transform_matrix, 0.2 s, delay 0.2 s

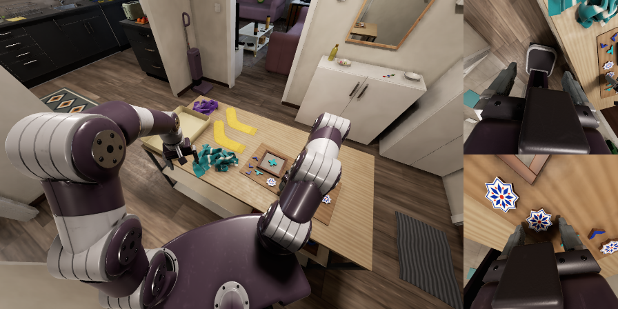R 280 -438 53, 0 1 -100, 1 -100 -1, 71. L 409 62 333, 0 0 -100, 0 -100 0, 94. Base. Camera 12 -24 876, 57 -17 -81, -29 -96 0
right matrix: 1.000 0.008 0.000 0.280 0.008 -1.000 0.006 -0.438 0.000 -0.006 -1.000 0.053; gripper: 0.071
left matrix: 1.000 0.000 -0.002 0.409 0.000 -1.000 0.001 0.062 -0.002 -0.001 -1.000 0.333; gripper: 0.094
base: 0.000 0.000 0.000

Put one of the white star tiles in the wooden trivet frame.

right matrix: 1.000 0.009 -0.002 0.282 0.009 -1.000 0.002 -0.435 -0.002 -0.002 -1.000 0.033; gripper: 0.065
left matrix: 1.000 0.000 -0.001 0.409 0.000 -1.000 0.000 0.063 -0.001 0.000 -1.000 0.333
base: 0.000 0.000 0.001
